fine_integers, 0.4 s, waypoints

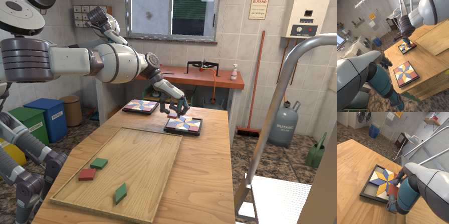R 894 33 61, 3 -1 -100, 98 -17 3, 20, tips 24 30 134, 25 85 135, 9 56 79. L 550 220 244, 0 0 -100, -100 0 0, 119, tips 22 14 152, 30 -130 154, 6 -130 154. Camera 1055 -839 445, -19 90 -38, 97 22 4
89432,3340,6051,23804,20026,208,2036,2449,2959,13395,2532,8496,13514,872,5573,7911,55030,22016,24387,-22215,22212,26,11900,2151,1361,15192,2991,-12960,15360,581,-13013,15447

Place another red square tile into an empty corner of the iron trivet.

89188,9917,4479,23062,20968,400,459,2429,3724,13041,2636,7634,13201,874,5583,7913,55006,22011,24404,-22212,22215,18,11900,2151,1361,15192,2991,-12960,15360,581,-13013,15447
